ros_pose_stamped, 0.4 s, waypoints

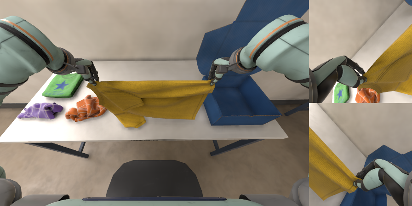R 426 -216 290, -1 0 -100, 100 1 -1, 0, tips 13 30 104, 18 40 105, 3 40 104. L 421 224 290, -1 -1 -100, -100 -1 1, 0, tips 13 -33 104, 18 -46 105, 0 -46 105. Base. Head 0 48. Camera 133 0 563, 57 0 -82, 0 -100 0
right_pose: {position: {x: 0.4262, y: -0.2155, z: 0.2900}, orientation: {x: -0.704, y: -0.710, z: 0.004, w: 0.002}}
right_gripper: {position: 0.0000}
right_thumb: {thumb_x: 0.0130, thumb_y: 0.0304, thumb_z: 0.1044}
right_index: {index_x: 0.0180, index_y: 0.0404, index_z: 0.1049}
right_middle: {middle_x: 0.0031, middle_y: 0.0398, middle_z: 0.1038}
left_pose: {position: {x: 0.4214, y: 0.2239, z: 0.2902}, orientation: {x: 0.710, y: -0.704, z: 0.000, w: 0.006}}
left_gripper: {position: 0.0002}
left_thumb: {thumb_x: 0.0126, thumb_y: -0.0332, thumb_z: 0.1037}
left_index: {index_x: 0.0178, index_y: -0.0461, index_z: 0.1054}
left_middle: {middle_x: 0.0004, middle_y: -0.0459, middle_z: 0.1053}
base: {forward: 0.0000, left: 0.0000, turn_left: 0.000}
head: {pan: -0.001, tilt: 0.836}

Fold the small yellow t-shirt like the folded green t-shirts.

right_pose: {position: {x: 0.4715, y: -0.2128, z: 0.2444}, orientation: {x: -0.707, y: -0.707, z: 0.000, w: 0.001}}
right_thumb: {thumb_x: 0.0179, thumb_y: 0.0658, thumb_z: 0.0840}
right_index: {index_x: 0.0143, index_y: 0.0165, index_z: 0.0900}
right_middle: {middle_x: 0.0045, middle_y: 0.0304, middle_z: 0.0980}
left_pose: {position: {x: 0.4668, y: 0.2268, z: 0.2444}, orientation: {x: 0.713, y: -0.701, z: 0.005, w: 0.001}}
left_gripper: {position: 0.0000}
left_thumb: {thumb_x: 0.0178, thumb_y: -0.0641, thumb_z: 0.0853}
left_index: {index_x: 0.0158, index_y: -0.0232, index_z: 0.0932}
left_middle: {middle_x: 0.0046, middle_y: -0.0330, middle_z: 0.0982}
